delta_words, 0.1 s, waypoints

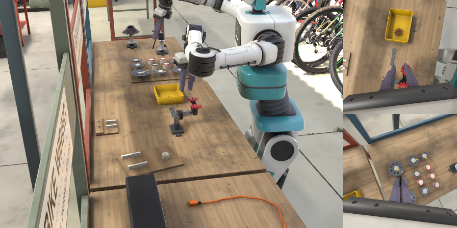R -98 584 2223, -31 94 15, 38 -2 92, 4. L 46 673 1707, -14 97 19, 89 3 46, 30. Base. Camera 799, -1 42 91, 100 2 0

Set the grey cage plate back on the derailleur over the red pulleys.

R right 0 tipaway 0 close 4 L left 25 away 10 tipnear 6 cw 8 tipright 2 B500500500
